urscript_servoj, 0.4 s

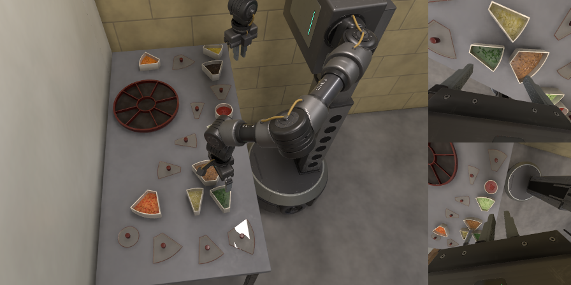R joints 122 -6 -102 114 -62 24 -79, 366 35 377, -1 0 -100, -94 -35 1, 20. L joints 92 46 -123 93 -59 0 -29, 510 394 136, 0 0 -100, 26 -97 0, 110. Torso joints 914. Base. Camera 639 958 1257, -10 -53 -84, -98 19 0
servoj([2.1327, -0.0997, -1.7857, 1.9843, -1.0868, 0.4158, -1.3720]) # right
rq_move(208) # right
servoj([1.6087, 0.8053, -2.1491, 1.6223, -1.0220, -0.0001, -0.5005]) # left
rq_move(0) # left
set_torso([0.914])
set_base([0.000, 0.000, 0.0000])

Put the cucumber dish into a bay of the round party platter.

servoj([1.9355, -0.1681, -1.8942, 1.8721, -1.0962, 0.2322, -0.8557]) # right
servoj([1.6113, 0.8054, -2.1485, 1.6236, -1.0247, 0.0017, -0.4995]) # left
set_torso([0.913])
